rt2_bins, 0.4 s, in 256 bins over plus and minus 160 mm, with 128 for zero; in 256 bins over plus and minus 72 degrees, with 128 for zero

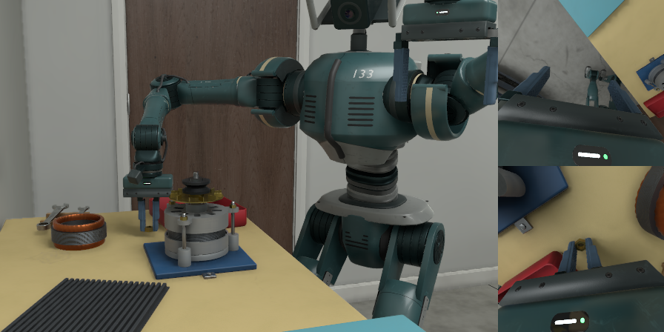R 380 -348 27, 1 0 -100, 67 -74 0, 18. L 455 352 356, 0 0 -100, 0 -100 0, 110. Base. Camera 1206 612 381, -77 -61 -17, -62 78 1

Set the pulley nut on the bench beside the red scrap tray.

0 128 128 115 128 128 126 255 128 128 128 128 128 128 0 128 128 128
